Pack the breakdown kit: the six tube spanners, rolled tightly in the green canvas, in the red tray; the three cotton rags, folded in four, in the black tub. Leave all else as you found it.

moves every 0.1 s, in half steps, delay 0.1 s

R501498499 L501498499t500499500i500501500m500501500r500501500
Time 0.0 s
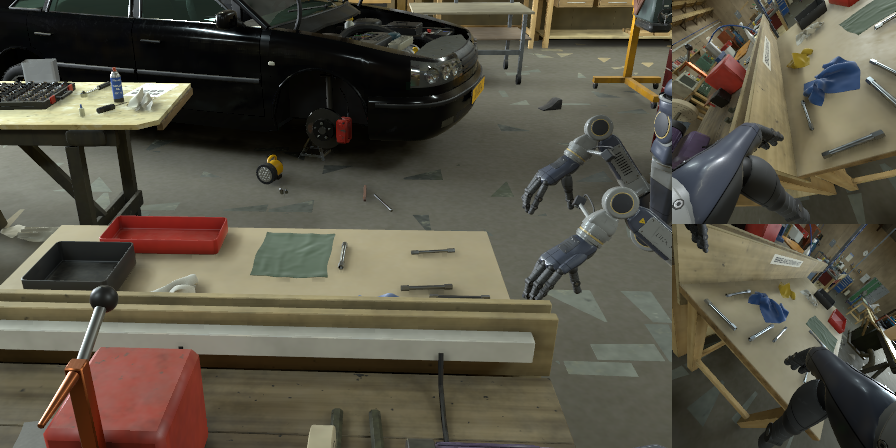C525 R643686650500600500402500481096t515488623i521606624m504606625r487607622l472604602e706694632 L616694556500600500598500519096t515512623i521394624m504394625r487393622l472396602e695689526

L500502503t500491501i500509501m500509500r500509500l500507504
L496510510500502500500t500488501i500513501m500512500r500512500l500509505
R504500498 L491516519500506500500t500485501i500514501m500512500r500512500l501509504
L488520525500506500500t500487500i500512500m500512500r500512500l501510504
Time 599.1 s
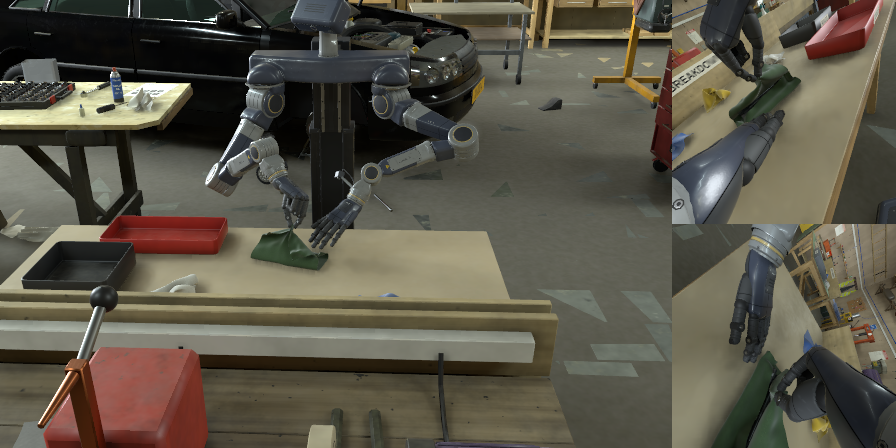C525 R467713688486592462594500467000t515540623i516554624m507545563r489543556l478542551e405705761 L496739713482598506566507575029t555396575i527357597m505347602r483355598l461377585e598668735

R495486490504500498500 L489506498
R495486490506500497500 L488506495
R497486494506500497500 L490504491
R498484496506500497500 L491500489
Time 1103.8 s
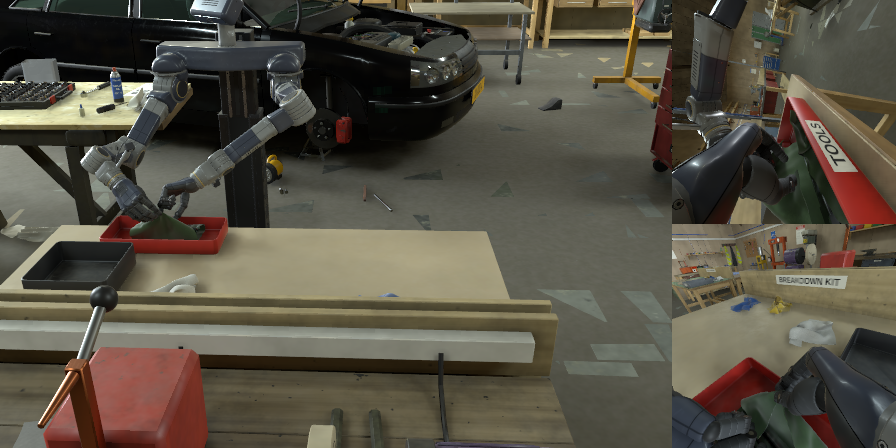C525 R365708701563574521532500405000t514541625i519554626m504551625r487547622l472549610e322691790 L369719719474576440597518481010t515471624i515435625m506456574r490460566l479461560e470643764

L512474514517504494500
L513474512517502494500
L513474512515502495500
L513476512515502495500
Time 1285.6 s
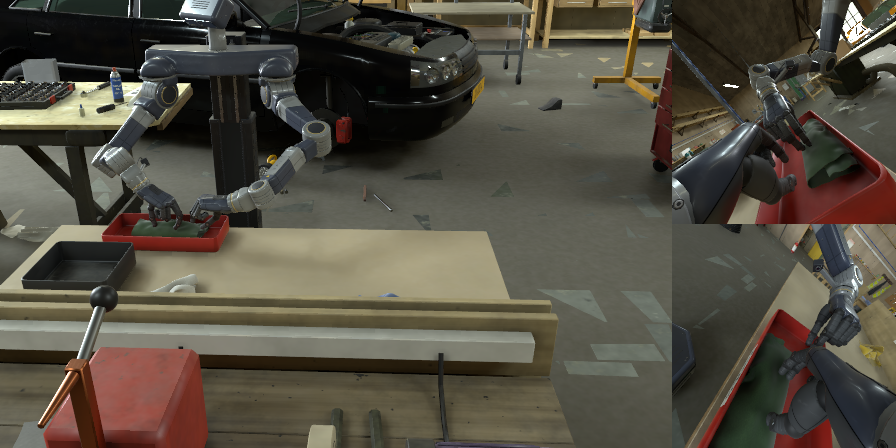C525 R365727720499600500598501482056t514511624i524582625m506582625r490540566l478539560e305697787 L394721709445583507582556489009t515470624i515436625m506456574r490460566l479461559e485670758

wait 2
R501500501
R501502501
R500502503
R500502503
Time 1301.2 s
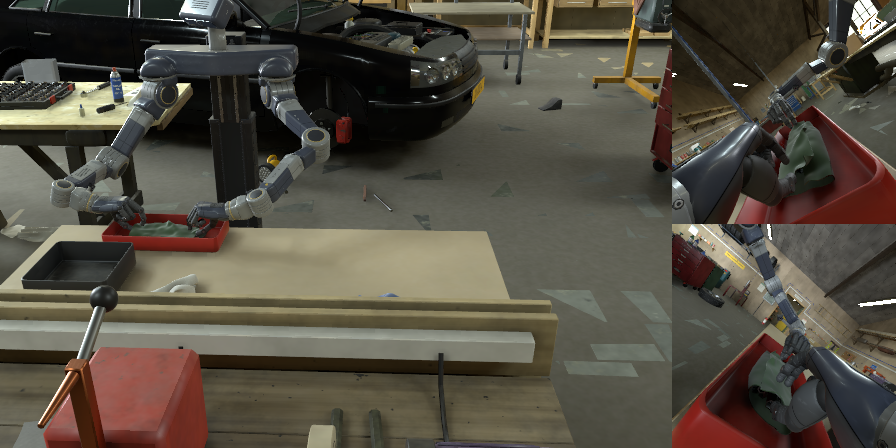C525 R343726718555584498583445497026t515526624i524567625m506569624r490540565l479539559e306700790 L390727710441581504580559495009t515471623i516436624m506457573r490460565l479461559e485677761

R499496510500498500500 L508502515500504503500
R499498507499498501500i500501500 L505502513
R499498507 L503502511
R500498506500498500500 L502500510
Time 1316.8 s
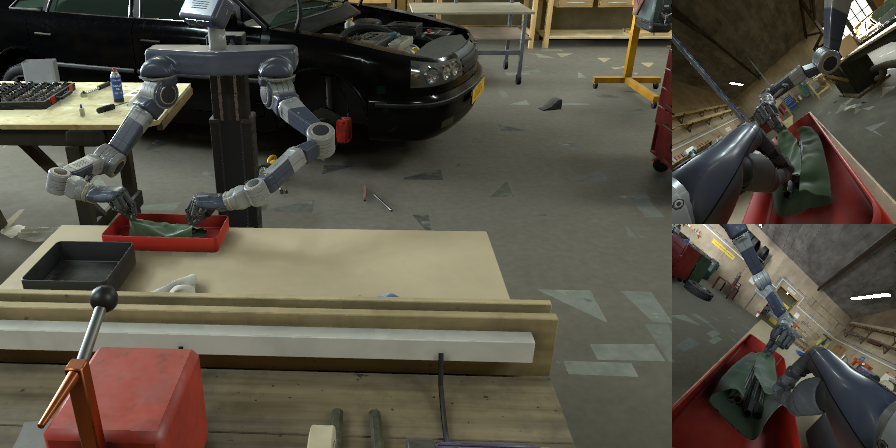C525 R342716712554584494584446490000t515543624i523549625m507551626r490543556l478542551e304697788 L388721714443582505582557494000t510460625i520456623m506451626r490458557l478458551e488673761

L501486490
L502486489499496501500
L501486490499494501500
L502486491500494500500
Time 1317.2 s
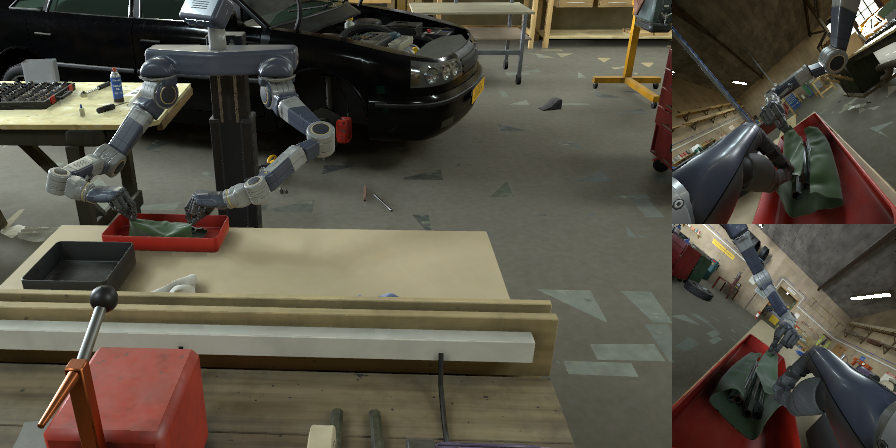C525 R342716712554584494584446490000t515543624i523549625m507551626r490543556l478542551e304697788 L389718711442582503581558497000t510460625i520456623m506451626r490457556l478458551e488671761

L502486491500494500500
L502484491
L502484491500498500500
R500496503 L501484493
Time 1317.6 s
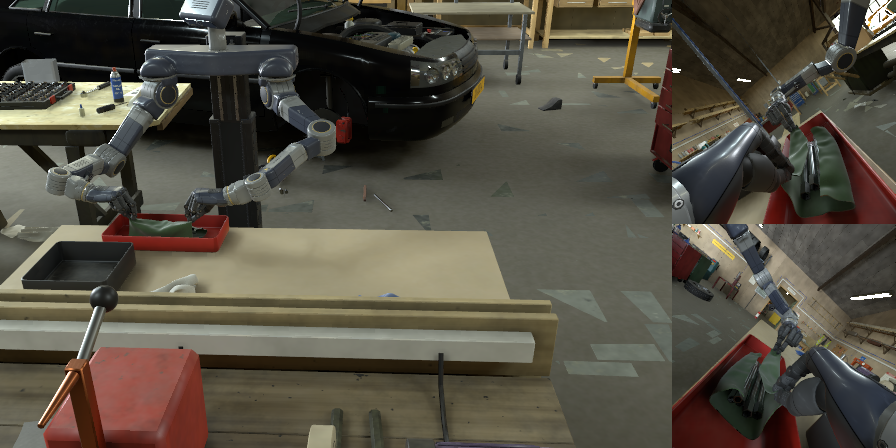C525 R342716712554584494584446490000t515543624i523549625m507551626r490543556l478542551e304697788 L389715709442582501582558499000t510460625i520456623m506451626r490457556l478458551e489670760

R502496504 L501484496
L501484499
L501488501
R500498503 L501492501
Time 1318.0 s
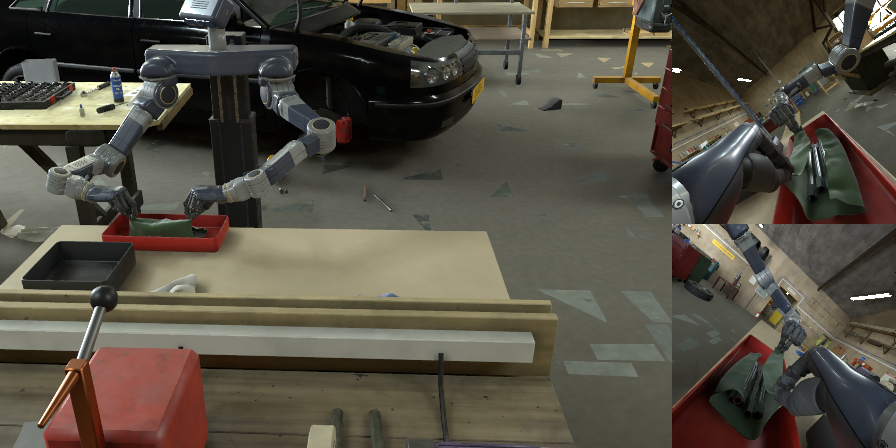C525 R342716713554584494584446490000t515543624i523549625m507551626r490543556l478542551e304698789 L389713708442582501582558499000t510460625i520456623m506451626r490457556l478458551e489668760

hold
hold
hold
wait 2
R502496504 L502496504
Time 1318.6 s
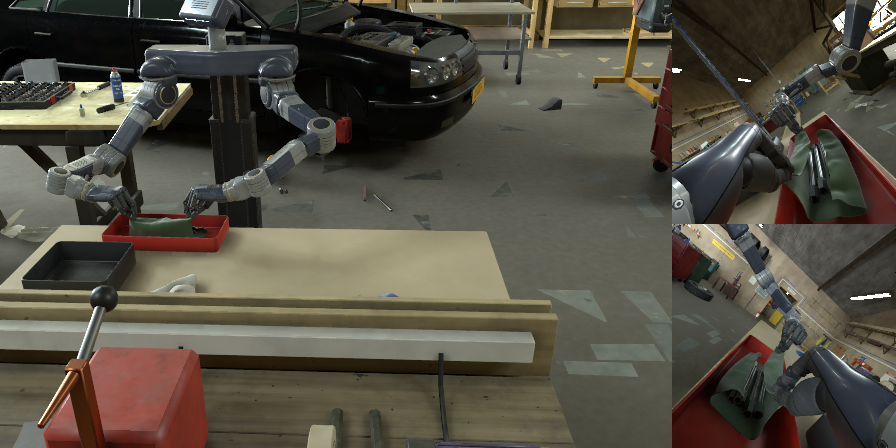C525 R342716713554584494584446490000t515543624i523549625m507551626r490543556l478542551e304698789 L389712708442582501582558499000t510460625i520456623m506451626r490457556l478458551e489668760

R502492504500498500500 L503494506
R500490506 L503490506499500499500
R502490507500498500500 L502490507
R503490508500498500500 L502490507
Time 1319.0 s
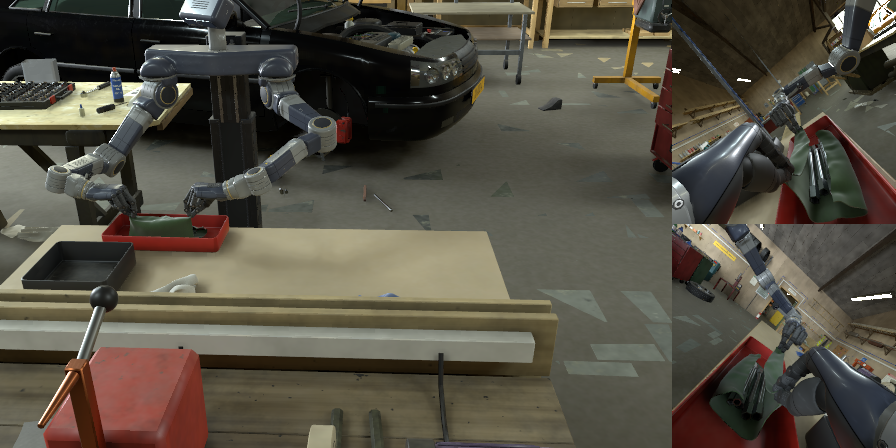C525 R342714713554584495584446491000t515543624i523549625m507551626r490543556l478542551e304697789 L389711709443582501582557499000t510460625i520456623m506451626r490457556l478458551e490667760

R502490510499496499500 L502490510499502501500
R500490508 L502490510499504501500
R500490508500496500500 L502490510500504500500
R502492510 L502490510
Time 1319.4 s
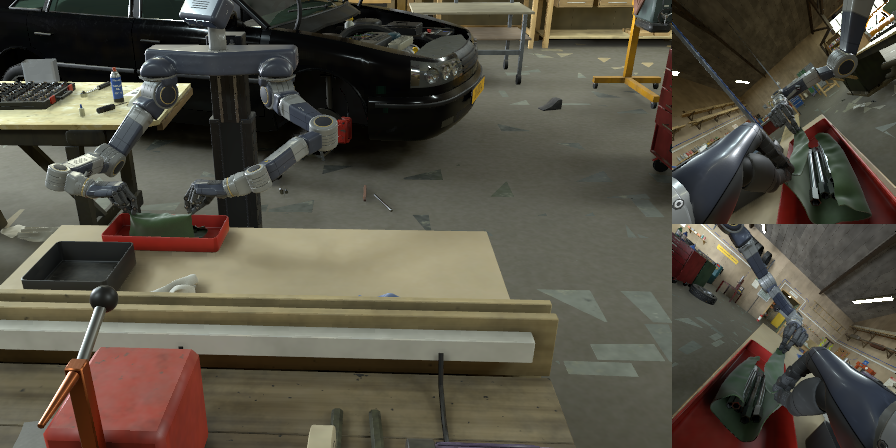C525 R342712715554584496583445494000t515543624i523549625m507551626r490543556l478542551e304697789 L389709710443582502582557497000t510460625i520456623m506451626r490457556l478458551e491666760

R502494510500496500500 L502492513500502500500
R500494511500496500500 L502494513500504500500
R502494510 L503496511500504500500
R502496510500498500500 L502496513
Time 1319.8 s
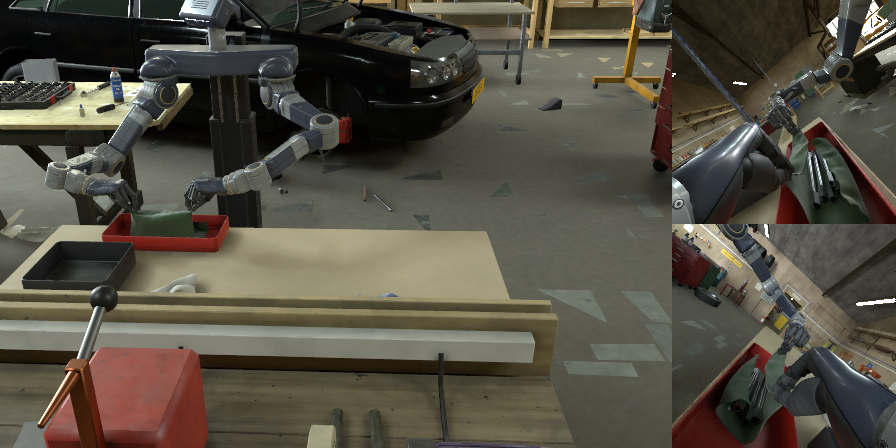C525 R342711717555584497584445495000t515543624i523549625m507551626r490543556l478542551e303697789 L390708712443582503582557495000t510460625i520457623m506451626r490457556l478458551e491665761

R502498513500496500500 L502498513500502500500
R502498513 L502498513500504500500
R500498511500498500500 L502498513
R500498511500496500500 L501498514500502500500
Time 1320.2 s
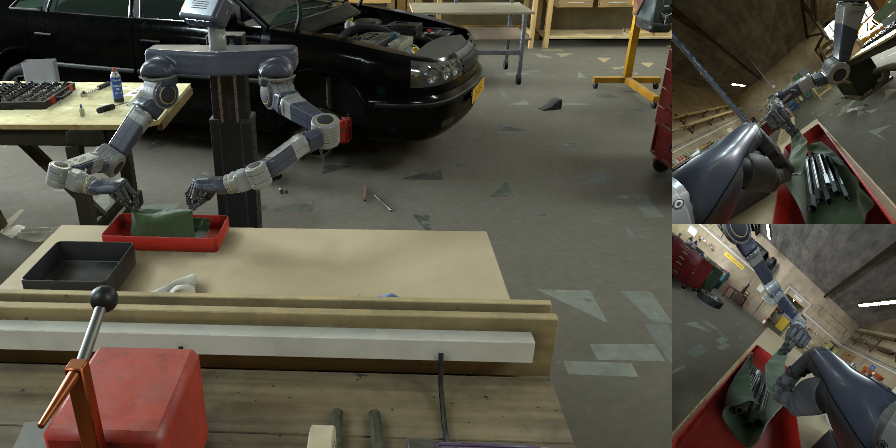C525 R342711719555584498584445497000t515543624i523549625m507551626r490543556l478542551e303698790 L390708715443582505582557493000t510460625i520457623m506451626r490457556l478458551e492665761

R502498513 L502500513500502500500
R503500511 L502500513
R500500511 L502500513500502500500
R500500511500498500500 L502502513500504500500
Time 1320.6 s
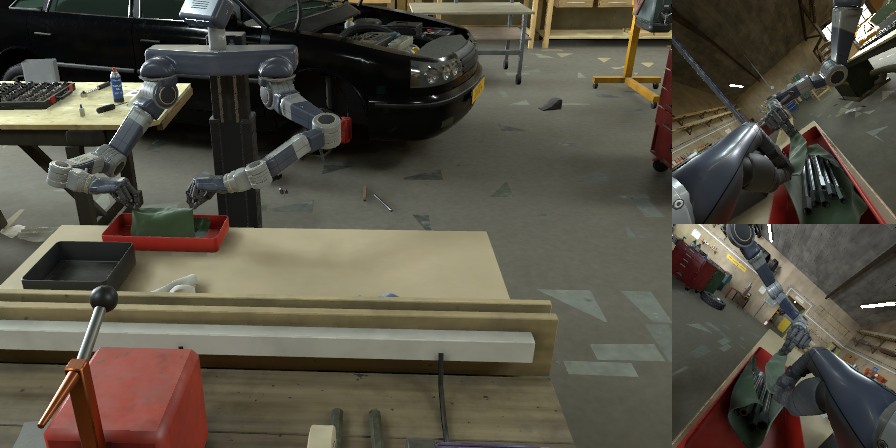C525 R343711721555584499584445498000t515543624i523549625m507551626r490543556l478542551e303699791 L390708717443582506582557492000t510460625i520457623m506451626r490457556l478458551e493665762

R500502511 L502502513
R503502511 L500502511
R502500513 L502502513500502500500
R500500511499498501500 L502502513
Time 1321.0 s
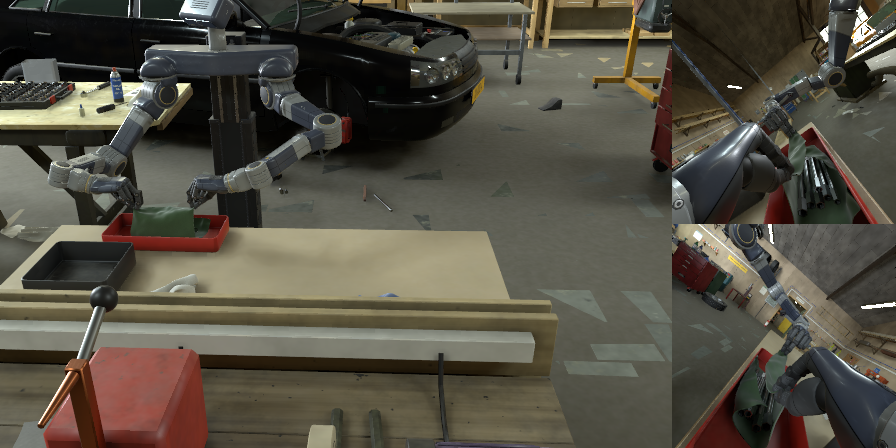C525 R343712723555584499584445499000t515543624i523549625m507551626r490543556l478542551e304700793 L390709719443582507581557491000t510460625i520457623m506451626r490457556l478458551e494665762

R500502508 L500502511
R502500507 L500500508499502499500
R502500507 L502500507
hold
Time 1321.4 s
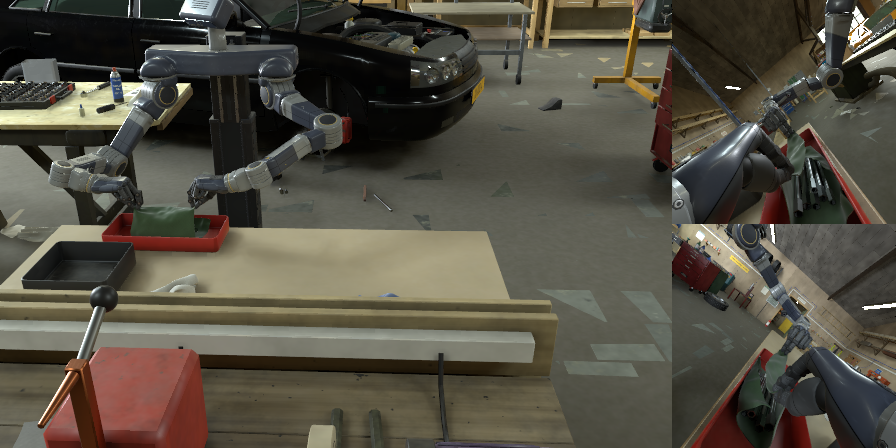C525 R343712724554584499584446500000t515543624i523549625m507551626r490543556l478542551e304701794 L390709721444582507582557490000t510460625i520457623m506451626r490457556l478458551e494665763

hold
hold
hold
hold
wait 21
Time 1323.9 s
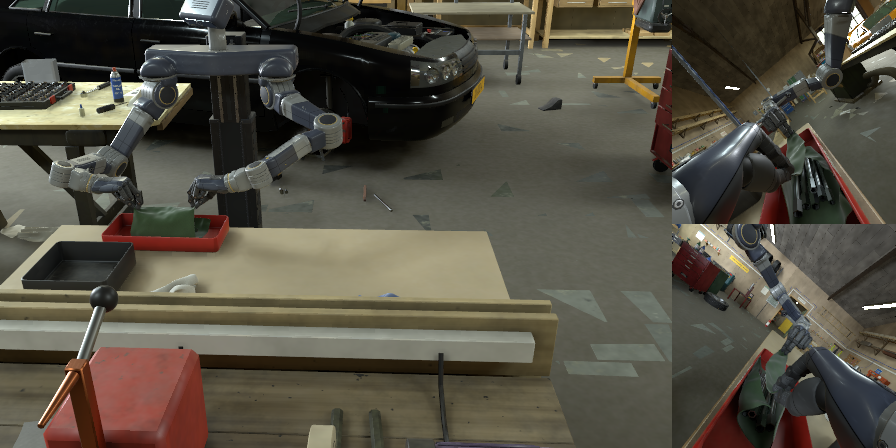C525 R343712724554584499584446500000t515543624i523549625m507551626r490543556l478542551e304701794 L390709721444582507582557490000t510460625i520457623m506451626r490457556l478458551e494665763

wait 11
B506500500
B518500500
R500500497 B530500500
L500504492501500501500 B537500500
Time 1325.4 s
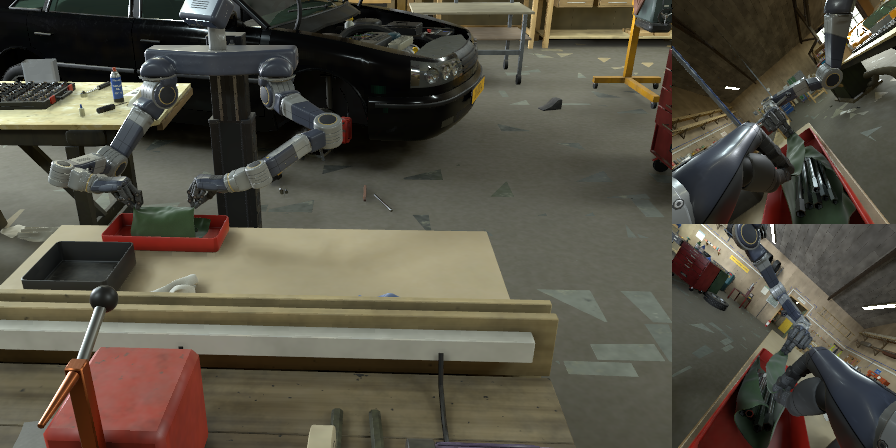C525 R342712720554584499584446500000t515543624i523549625m507551626r490543556l478542551e303701786 L390709717444582506582557489000t510460625i520457623m506451626r490457556l478458551e493665756

B537500500
B530500499
B517500499
hold
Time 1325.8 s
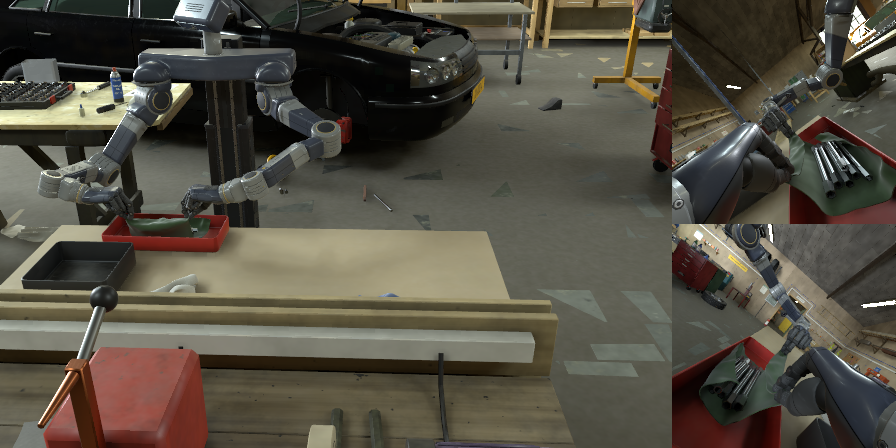C525 R341713703554584500584446499000t515543624i523549625m507551626r490543556l478542551e302701774 L389710700443582508581557490000t510460625i520457623m506451626r490457556l478458551e493666743

hold
hold
hold
hold
